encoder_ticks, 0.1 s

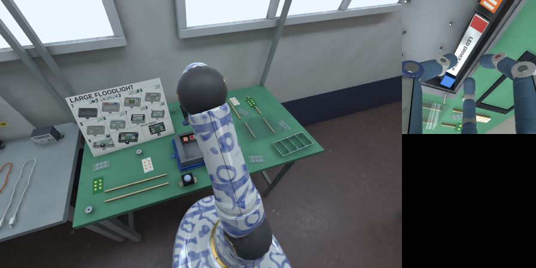R joints -17 35 -27 99 19 46 -17, 554 -34 907, 7 -3 -100, 100 -2 8, 35, tips 0 -26 146, 21 13 146, -21 13 146. Torso joints 518. Base. Camera 14 129 1537, 61 -19 -77, -29 -96 0
1857,2442,1742,3178,2269,2574,1851,35,0,-26,146,21,13,146,-21,13,146,518,0,0,2048

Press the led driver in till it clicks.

1858,2442,1742,3178,2269,2574,1851,36,0,-26,147,21,13,146,-22,13,147,518,0,0,2048
